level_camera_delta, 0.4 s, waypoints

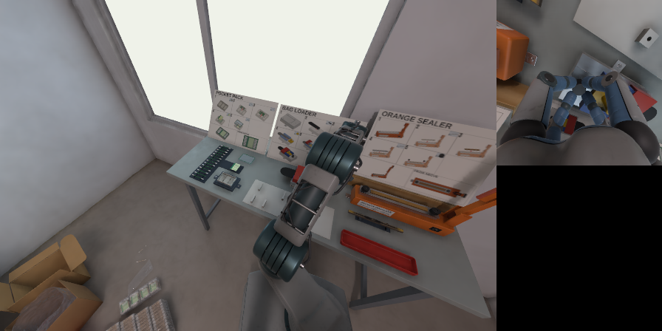R 372 607 491, 0 100 0, -73 0 68, 21, tips 0 -20 157, 20 0 157, 0 20 157, -20 0 157. Base. Camera 1521, 0 71 70, 100 0 0

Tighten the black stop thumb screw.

R500500501500606500485t500508496i489500495m500489495r511500495 B500500500
